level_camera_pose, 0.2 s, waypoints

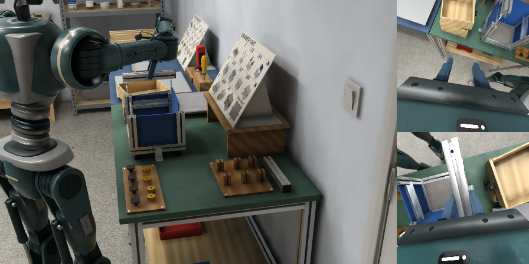R -207 563 1846, -33 94 -6, -19 0 98, 30. L -614 491 1893, 62 77 18, 27 0 -96, 46. Base. Camera 1641, -1 41 91, 100 2 0
R448641712467594494481500598030 L347623723562577518527500404046 B500500500

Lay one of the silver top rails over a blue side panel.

R448641712467594493481500598000
